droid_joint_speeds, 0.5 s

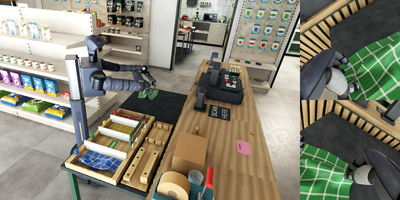R joints 79 1 -90 87 42 -103 125, 547 72 73, 13 13 -98, 78 -63 2, 0, tips 15 42 126, 17 55 127, 7 45 63, -10 43 56, -22 42 51. L joints 57 41 -55 77 80 -59 -10, 636 204 35, -9 -16 -98, -81 59 -2, 28, tips 15 -17 124, 15 -77 126, 7 -43 72, -10 -41 63, -21 -39 59. Torso joints 633. Base. Camera 16 -1577 929, 28 83 -49, 95 -30 5

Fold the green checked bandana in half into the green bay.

[0.02, 0.02, 0.03, -0.01, 0.01, 0.01, -0.04, 1.00, 0.000, 0.000, 0.000, 0.000, 0.000, 0.000, 0.000, 0.000, 0.000, 0.000, 0.000, 0.000, 0.000, 0.000, 0.000, 0.01, -0.01, 0.00, -0.01, 0.00, -0.01, 0.00, 0.70, -0.001, -0.002, 0.000, 0.000, 0.000, 0.000, 0.000, -0.002, 0.003, 0.000, 0.000, 0.003, 0.000, 0.000, 0.000, 0.000, 0.000, 0.000, 0.000]
